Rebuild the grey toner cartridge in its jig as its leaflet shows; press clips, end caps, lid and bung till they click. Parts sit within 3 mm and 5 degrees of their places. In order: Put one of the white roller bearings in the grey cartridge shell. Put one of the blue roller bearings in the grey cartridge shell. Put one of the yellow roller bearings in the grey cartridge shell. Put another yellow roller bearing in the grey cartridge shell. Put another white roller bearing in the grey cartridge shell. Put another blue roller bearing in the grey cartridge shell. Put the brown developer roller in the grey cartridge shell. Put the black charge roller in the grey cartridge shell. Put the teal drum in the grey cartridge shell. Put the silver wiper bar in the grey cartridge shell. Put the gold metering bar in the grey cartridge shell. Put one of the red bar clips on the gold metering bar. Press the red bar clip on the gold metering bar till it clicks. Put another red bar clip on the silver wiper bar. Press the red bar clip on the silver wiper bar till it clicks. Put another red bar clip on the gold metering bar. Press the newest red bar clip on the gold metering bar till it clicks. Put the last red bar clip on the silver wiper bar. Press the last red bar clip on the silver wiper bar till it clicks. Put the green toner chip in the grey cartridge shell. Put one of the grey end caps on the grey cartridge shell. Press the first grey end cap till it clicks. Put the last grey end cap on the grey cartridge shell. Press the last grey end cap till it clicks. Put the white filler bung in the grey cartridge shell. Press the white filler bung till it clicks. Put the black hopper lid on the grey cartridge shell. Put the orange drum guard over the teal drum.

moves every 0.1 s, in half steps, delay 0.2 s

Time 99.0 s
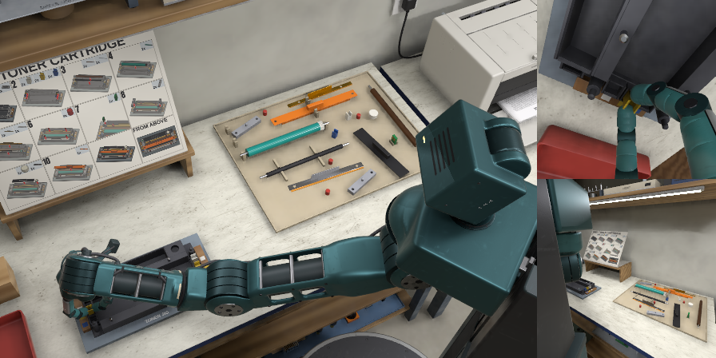C554 R415800387495600494543497410083t500378627i512507652m488507653e491757377

R500502500
Ri502501502
Rm501499499
Rm502499498
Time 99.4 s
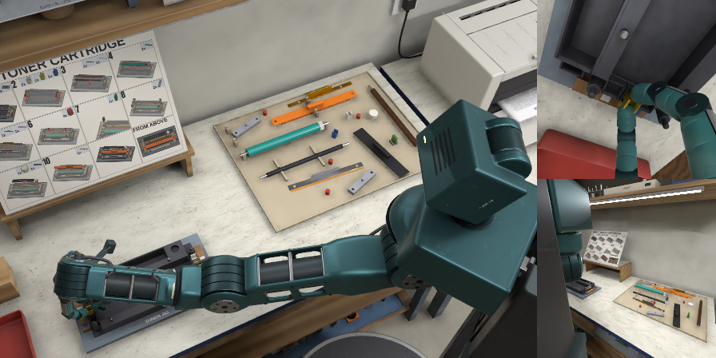C554 R415800387497600496543498410084t500378627i512507652m487507653e489751376

Rm503498498
Rm504498498
Rt500502503i507504501m496502499
Rt500500501i511506500m491505498
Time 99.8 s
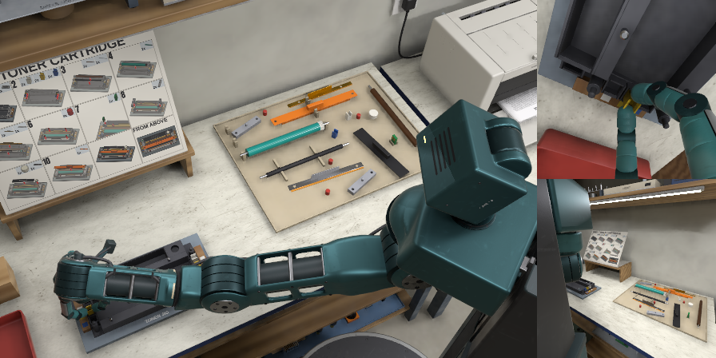C554 R415800387497600496543498410084t500378627i512507653m487507652e489751376

Ri509505499
Rt500501500i504502499m495503501
Rt500500499i499499500m500500502
Rt500499499
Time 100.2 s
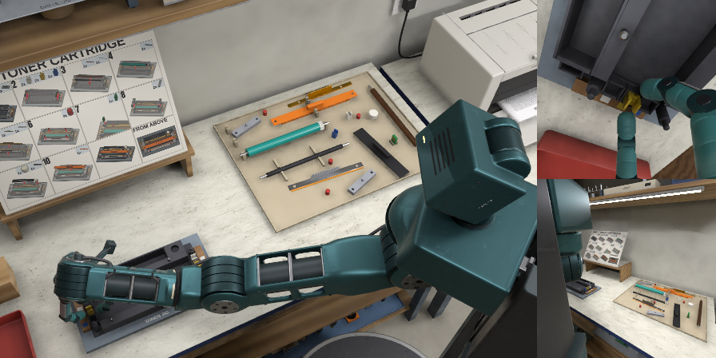C554 R415801387498600496543498410096t500379628i521512653m480511650e489751376

hold
hold
Ri499499500
hold
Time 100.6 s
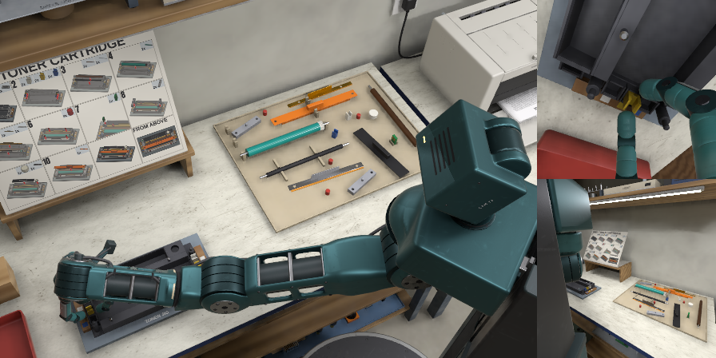C554 R415800387497600496543498410094t500378627i520511653m481511652e489751376

hold
R500490500
R503476502
R515458516500504500500
R534450532501510498500
R561462552503520500500
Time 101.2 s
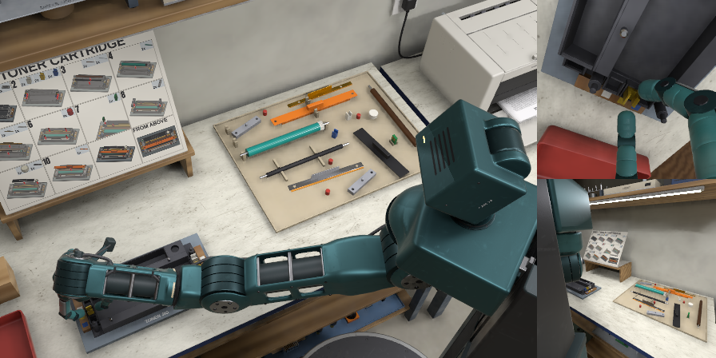C554 R415797387497600496543498410094t500378627i519511653m481511652e489751376

R584482568503526500500
R597494578503526502500
R595492581508526506500
R587488588515524511500
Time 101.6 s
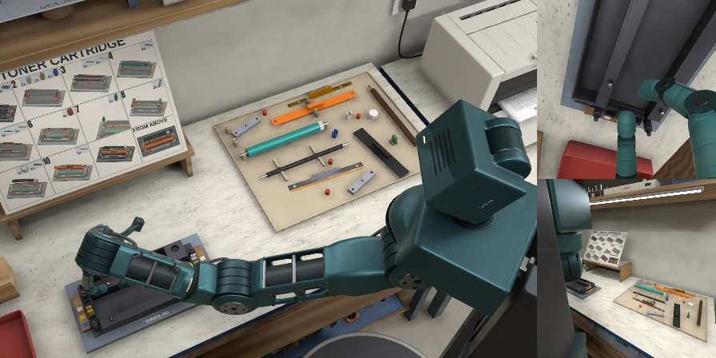C554 R429790399496600499529500404094t500378627i519511653m481511652e493762381

R579482592519520514500
R581480593522520511500
R585480591521520508500
R588482586521522505500
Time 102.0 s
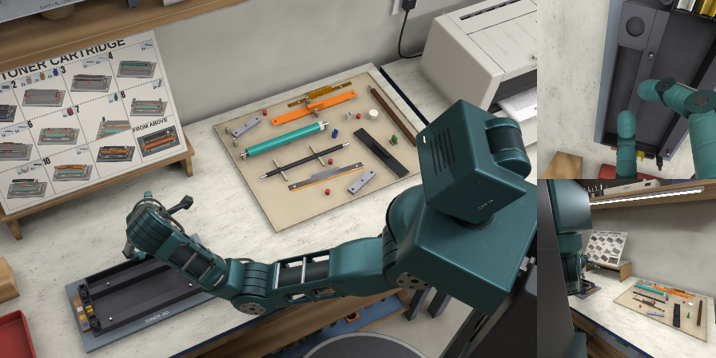C554 R448787417487599511512512402094t500378627i519511653m481511652e503778387

R592482581519522501500
R597482578518524499500
R599484574517524497500
R602486571514526495500
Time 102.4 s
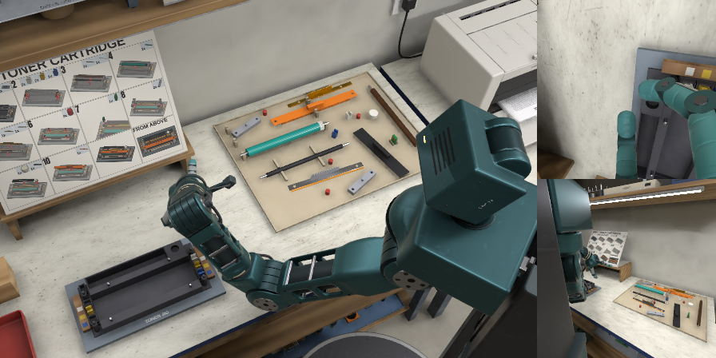C554 R467783435486595526496526404094t500378627i519511653m481511652e511786393

R604488568512526494500
R605488566509528494500
R606490565507528493500
R605494564505528494500
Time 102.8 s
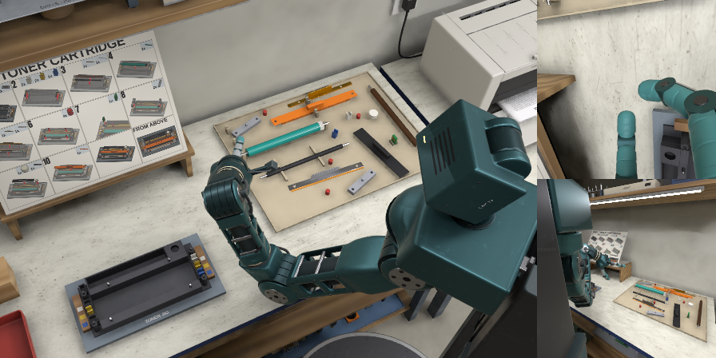C554 R490780449494593537479535409094t500378627i519511653m481511652e518790400

R605498566502530494500
R603500570501530496500
R599502574498530496500
R593506580496528499500
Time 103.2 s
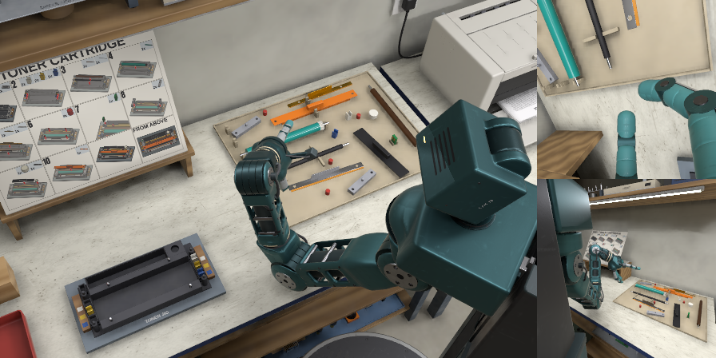C554 R513779463506592539462538416093t500378627i519511653m481511652e525792409

R585510587490528503500
R577516595486528505500
R571522603484530508500
R565528604477532511500
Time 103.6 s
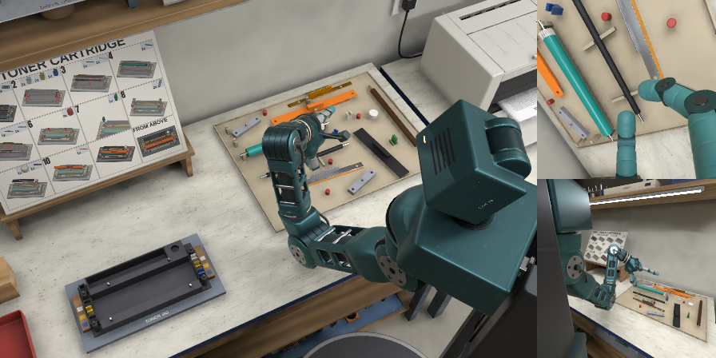C554 R531780477512594533447534423093t500378627i519511653m481511652e534791422

R562530605472534512500
R560522605479530509500
R555512609489522505500
R552508609497514500500
